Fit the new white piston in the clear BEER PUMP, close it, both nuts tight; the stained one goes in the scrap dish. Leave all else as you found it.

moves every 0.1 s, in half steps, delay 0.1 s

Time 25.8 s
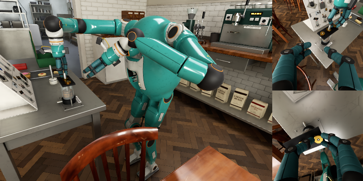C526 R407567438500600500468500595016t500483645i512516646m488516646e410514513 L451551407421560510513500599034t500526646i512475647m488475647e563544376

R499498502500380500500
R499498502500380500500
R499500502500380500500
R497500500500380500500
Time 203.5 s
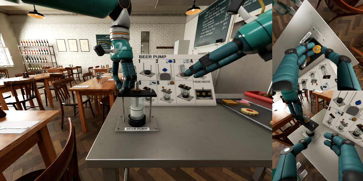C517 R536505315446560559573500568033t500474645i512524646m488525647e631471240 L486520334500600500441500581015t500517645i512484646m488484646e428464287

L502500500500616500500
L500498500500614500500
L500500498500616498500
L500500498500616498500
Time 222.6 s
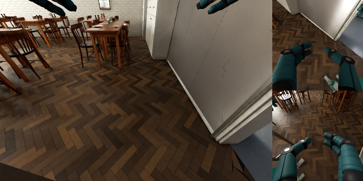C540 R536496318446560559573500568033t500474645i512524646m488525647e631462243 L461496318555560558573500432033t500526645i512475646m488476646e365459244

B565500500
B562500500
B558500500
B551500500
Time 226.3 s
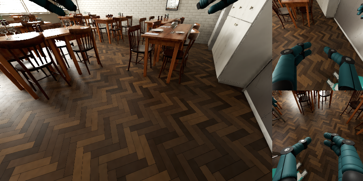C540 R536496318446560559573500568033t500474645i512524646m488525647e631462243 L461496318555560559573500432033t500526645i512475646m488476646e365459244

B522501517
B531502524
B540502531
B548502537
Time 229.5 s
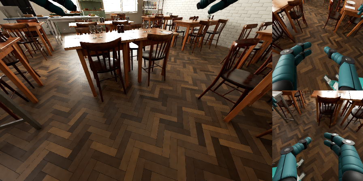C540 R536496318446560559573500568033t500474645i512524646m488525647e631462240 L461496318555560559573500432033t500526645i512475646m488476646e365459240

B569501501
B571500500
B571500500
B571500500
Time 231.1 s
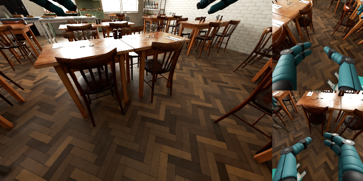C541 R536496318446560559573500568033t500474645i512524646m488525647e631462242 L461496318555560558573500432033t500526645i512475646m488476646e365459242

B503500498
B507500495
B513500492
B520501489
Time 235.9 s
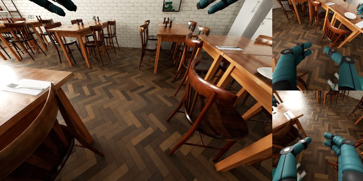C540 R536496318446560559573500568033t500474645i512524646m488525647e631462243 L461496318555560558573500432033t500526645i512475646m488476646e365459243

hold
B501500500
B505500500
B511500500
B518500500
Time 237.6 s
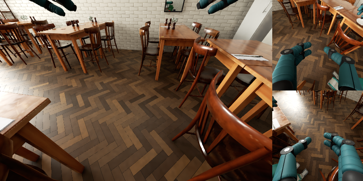C540 R536496318446560559573500568033t500474645i512524646m488525647e631462239 L461496318555560559573500432033t500526645i512475646m488476646e365459240

B571501500
B573500500
B573500500
B574500500
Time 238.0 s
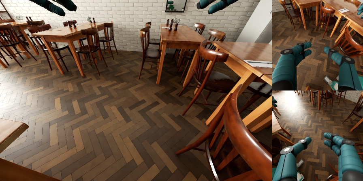C540 R536496318446560559573500568033t500474645i512524646m488525647e631462239 L461496318555560559573500432033t500526645i512475646m488476646e366459240

B573500499
B572500499
B570501500
B569501500
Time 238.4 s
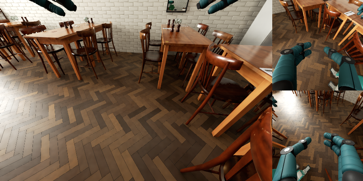C540 R536496318446560559573500568033t500474645i512524646m488525647e631462239 L461496318555560558573500432033t500526645i512475646m488476646e365459240

B567500500
B565500500
B561500500
B558500500
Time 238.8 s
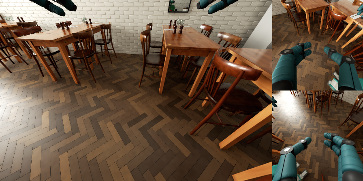C540 R536496318446560559573500568033t500474645i512524646m488525647e631462239 L461496318555560558573500432033t500526645i512475646m488476646e365459240

B553501500
B549501500
B544500499
B540500499
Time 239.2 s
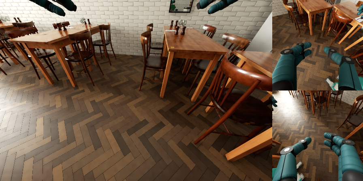C541 R536496318446560559573500568033t500474645i512524646m488525647e631462240 L461496318555560558573500432033t500526645i512475646m488476646e366459241

B534500500
B529500500
B523500500
B517500500
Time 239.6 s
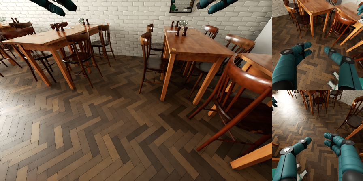C541 R536496318446560559573500568033t500474645i512524646m488525647e631462242 L461496318555560558573500432033t500526645i512475646m488476646e365459242

B511500500
hold
B503500502
B506500506
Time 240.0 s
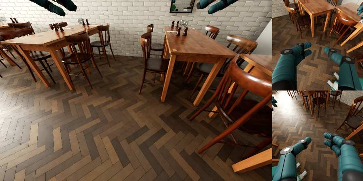C541 R536496318446560559573500568033t500474645i512524646m488525647e631462243 L461496318555560558573500432033t500526645i512475646m488476646e365459243

B512501511
B519501516
B524501521
B529501526
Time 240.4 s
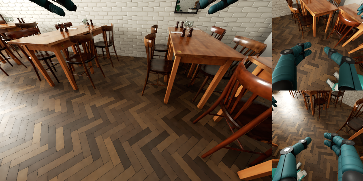C540 R536496318446560559573500568033t500474645i512524646m488525647e632462241 L461496318555560559573500432033t500526645i512475646m488476646e366459244

B534501531
B539501535
B543502539
B547503543
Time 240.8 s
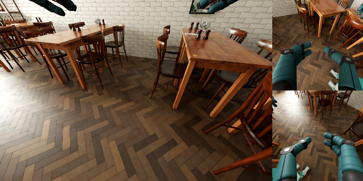C540 R536496318446560559573500568033t500474645i512524646m488525647e632462239 L461496318555560559573500432033t500526645i512475646m488476646e366459243

B551503547
B555504550
B559504553
B563504556
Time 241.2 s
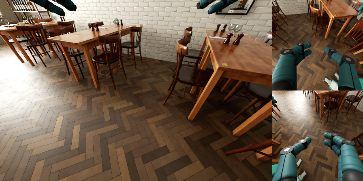C540 R536496318446560559573500568033t500474645i512524646m488525647e632462237 L461496318555560559573500432033t500526645i512475646m488476646e366459243

B565504559
B567505562
B570505564
B572506565
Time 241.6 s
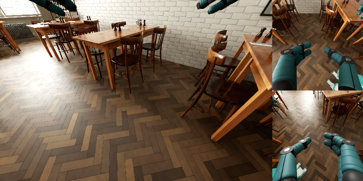C540 R536496318446560559573500568033t500474645i512524646m488525647e632462236 L461496318555560559573500432033t500526645i512475646m488476646e366459243

B573506566
B573506567
B574506568
B574506568
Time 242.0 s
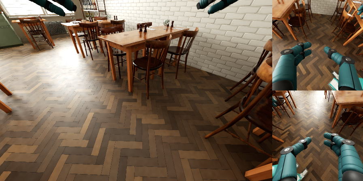C540 R536496318446560559573500568033t500474645i512524646m488525647e632462236 L461496318555560559573500432033t500526645i512475646m488476646e366459243

B574505567
B573505566
B572505565
B569505563
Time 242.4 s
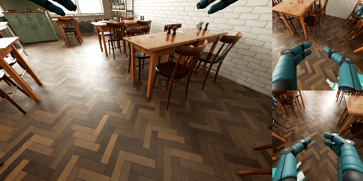C540 R536496318446560559573500568033t500474645i512524646m488525647e632462236 L461496318555560559573500432033t500526645i512475646m488476646e366459243

B568505562
B566505560
B563505557
B560504554
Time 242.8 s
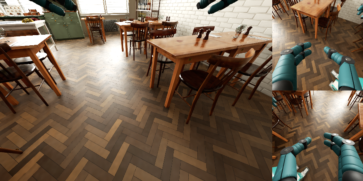C540 R536496318446560559573500568033t500474645i512524646m488525647e632462237 L461496318555560559573500432033t500526645i512475646m488476646e366459243

B556503551
B552503548
B548503544
B544502540
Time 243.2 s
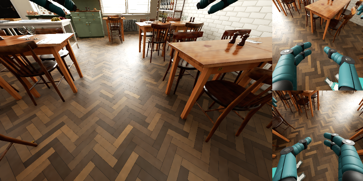C541 R536496318446560559573500568033t500474645i512524646m488525647e632462238 L461496318555560558573500432033t500526645i512475646m488476646e366459243

B540502536
B535502532
B530501527
B525501523
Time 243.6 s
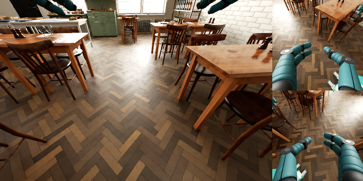C541 R536496318446560559573500568033t500474645i512524646m488525647e632462240 L461496318555560558573500432033t500526645i512475646m488476646e366459243

B519500518
B514500513
B508500507
B504500503
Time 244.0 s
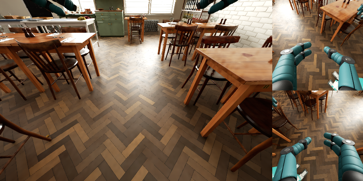C541 R536496318446560559573500568033t500474645i512524646m488525647e631462242 L461496318555560558573500432033t500526645i512475646m488476646e366459243

B504499501
B510498502
B517497503
B525496504
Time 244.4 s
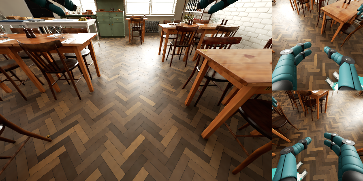C540 R536496318446559559573500568033t500474645i512524646m488525647e631463243 L461496318555559559573500432033t500526645i512475646m488476646e365460244

B532494505
B538493506
B543492507
B548492508
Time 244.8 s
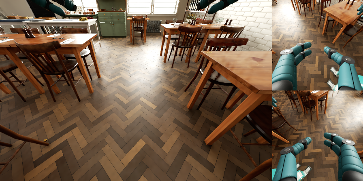C540 R536496318446560559573500568033t500474645i512524646m488525647e631462241 L461496318555560559573500432033t500526645i512475646m488476646e365460242

B553491509
B558490510
B562489510
B565488511
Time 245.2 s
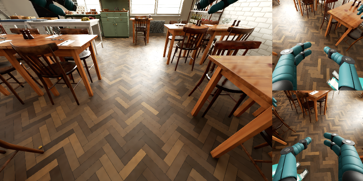C540 R536496318446560559573500568033t500474645i512524646m488525647e631462239 L461496318555560559573500432033t500526645i512475646m488476646e365459241

B568488511
B569488512
B570488512
B571488512
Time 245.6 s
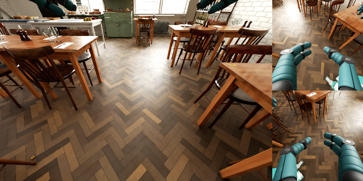C540 R536496318446560559573500568033t500474645i512524646m488525647e631462239 L461496318555560559573500432033t500526645i512475646m488476646e365459240

B571488511
B570488511
B569488511
B566488511
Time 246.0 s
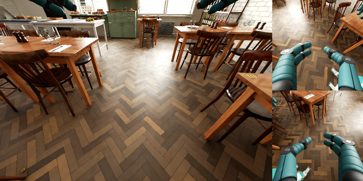C540 R536496318446560559573500568033t500474645i512524646m488525647e631462239 L461496318555560558573500432033t500526645i512475646m488476646e365459240

B563489511
B559490510
B555490509
B551491509
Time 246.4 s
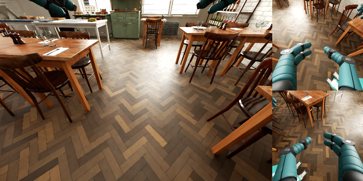C540 R536496318446560559573500568033t500474645i512524646m488525647e631462239 L461496318555560558573500432033t500526645i512475646m488476646e365459241

B546492508
B540493507
B534494505
B528495504
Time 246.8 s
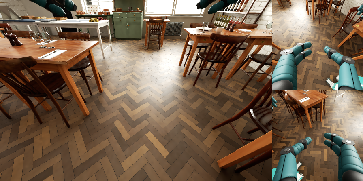C541 R536496318446560559573500568033t500474645i512524646m488525647e631462241 L461496318555560558573500432033t500526645i512475646m488476646e365459242

B521496503
B514497503
B507498502
B502499502
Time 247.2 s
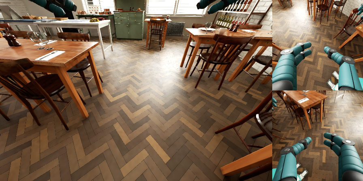C541 R536496318446560559573500568033t500474645i512524646m488525647e631462242 L461496318555560558573500432033t500526645i512475646m488476646e365459243

B503499505
B507498512
B511496518
B514495524
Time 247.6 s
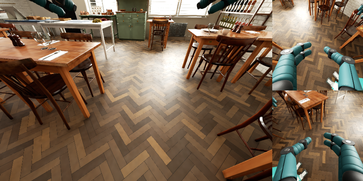C540 R536496318446560559573500568033t500474645i512524646m488525647e631462242 L461496318555560559573500432033t500526645i512475646m488476646e366460244

B518494530
B521493536
B524492541
B527491546
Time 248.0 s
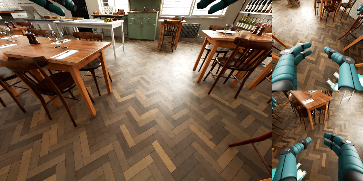C540 R536496318446560559573500568033t500474645i512524646m488525647e631462240 L461496318555560559573500432033t500526645i512475646m488476646e366459245

B530490551
B533489556
B536488560
B538488564
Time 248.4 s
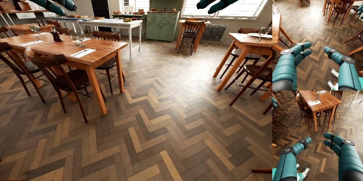C540 R536496318446560559573500568033t500474645i512524646m488525647e631462238 L461496318555560559573500432033t500526645i512475646m488476646e366459245

B540488568
B542487572
B544486575
B546486578
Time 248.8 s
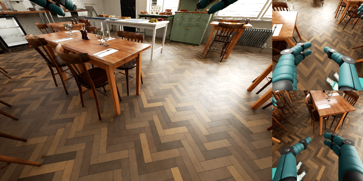C540 R536496318446560559573500568033t500474645i512524646m488525647e631462237 L461496318555560559573500432033t500526645i512475646m488476646e366459245

B547486580
B548486582
B550486584
B550485585
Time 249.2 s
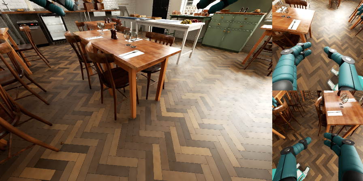C540 R536496318446560559573500568033t500474645i512524646m488525647e631462236 L461496318555560559573500432033t500526645i512475646m488476646e366459245

B550485585
B551485585
B551485585
B550485585
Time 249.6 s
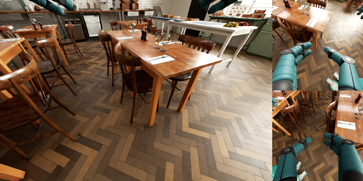C540 R536496318446560559573500568033t500474645i512524646m488525647e631462236 L461496318555560559573500432033t500526645i512475646m488476646e366459245

B549486583
B548486581
B547486580
B546486578
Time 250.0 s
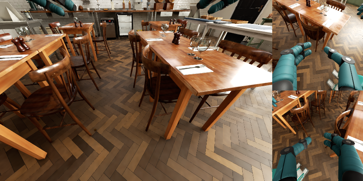C540 R536496318446560559573500568033t500474645i512524646m488525647e631462237 L461496318555560559573500432033t500526645i512475646m488476646e366459245

B544486576
B542487572
B540488568
B538488564
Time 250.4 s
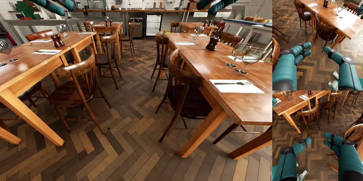C540 R536496318446560559573500568033t500474645i512524646m488525647e631462238 L461496318555560559573500432033t500526645i512475646m488476646e365459245

B536488561
B533489557
B530490551
B527491546
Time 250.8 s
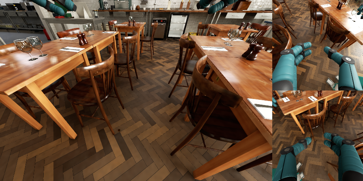C540 R536496318446560559573500568033t500474645i512524646m488525647e631462239 L461496318555560558573500432033t500526645i512475646m488476646e365459244

B524492541
B521493536
B517494530
B514495524
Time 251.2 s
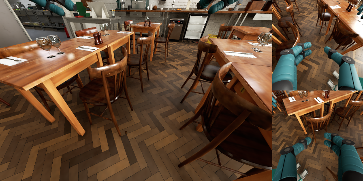C540 R536496318446560559573500568033t500474645i512524646m488525647e631462240 L461496318555560558573500432033t500526645i512475646m488476646e365459244

B510496518
B507497512
B504499506
hold
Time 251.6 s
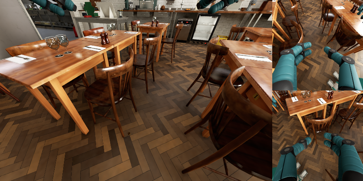C540 R536496318446560559573500568033t500474645i512524646m488525647e631462242 L461496318555560558573500432033t500526645i512475646m488476646e365459244

hold
hold
hold
hold
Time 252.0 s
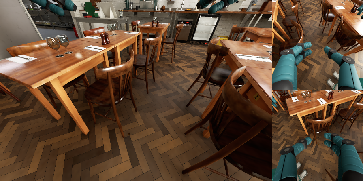C540 R536496318446560559573500568033t500474645i512524646m488525647e631462243 L461496318555560559573500432033t500526645i512475646m488476646e365459244

hold
hold
B501500501
B505499507
B512497518
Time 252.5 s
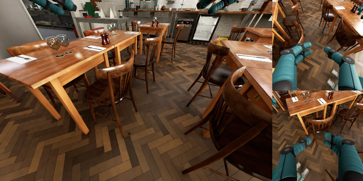C540 R536496318446560559573500568033t500474645i512524646m488525647e631462243 L461496318555560559573500432033t500526645i512475646m488476646e366460244

B521495530
B530493541
B537491551
B543490560
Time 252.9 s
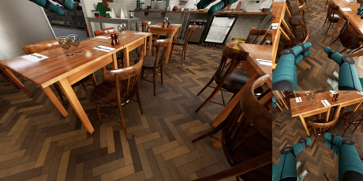C540 R536496318446560559573500568033t500474645i512524646m488525647e631462239 L461496318555560559573500432033t500526645i512475646m488476646e366460245

B548490567
B552490572
B554489575
B555489577
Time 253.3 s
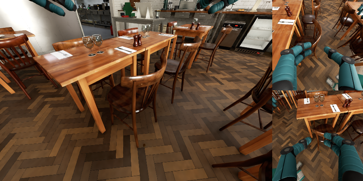C540 R536496318446560559573500568033t500474645i512524646m488525647e631462237 L461496318555560559573500432033t500526645i512475646m488476646e366459244

B555489577
B553490574
B550490569
B546491564
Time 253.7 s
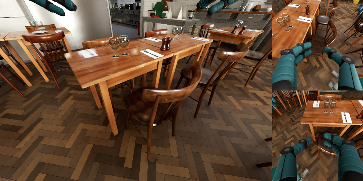C540 R536496318446560559573500568033t500474645i512524646m488525647e631462237 L461496318555560559573500432033t500526645i512475646m488476646e366459244

B540492556
B533493547
B525494537
B518495526
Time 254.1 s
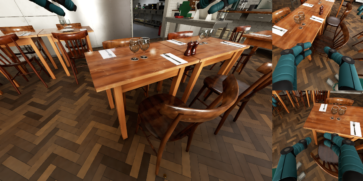C541 R536496318446560559573500568033t500474645i512524646m488525647e631462239 L461496318555560558573500432033t500526645i512475646m488476646e366459244

B509497513
hold
hold
hold
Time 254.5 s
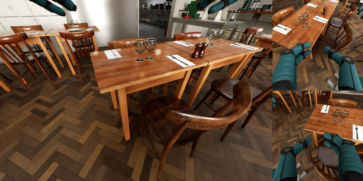C540 R536496318446560559573500568033t500474645i512524646m488525647e631462243 L461496318555560558573500432033t500526645i512475646m488476646e365459243

hold
hold
hold
hold
